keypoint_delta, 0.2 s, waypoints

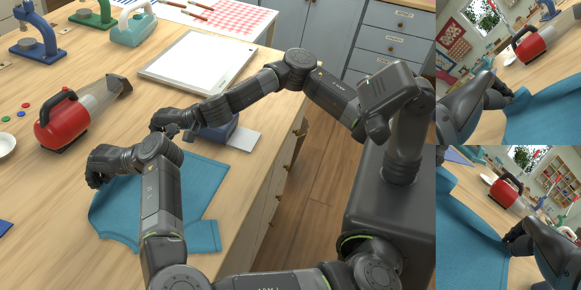R -114 730 831, -29 95 12, -88 -31 37, 0, tips 14 42 125, 22 52 126, 3 50 125, -13 47 122, -28 49 109. L -215 683 641, -29 95 12, 88 31 -36, 0, tips 14 -41 126, 21 -52 126, 4 -51 126, -12 -47 122, -28 -49 109. Camera 1649, 5 66 75, 100 -7 0

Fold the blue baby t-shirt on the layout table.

R513503494483495508484492508t504532484i498480491m501491496r500500500l500500500 L526501490482495507483492506t504465483i498520491m501509495r500499500l500499500
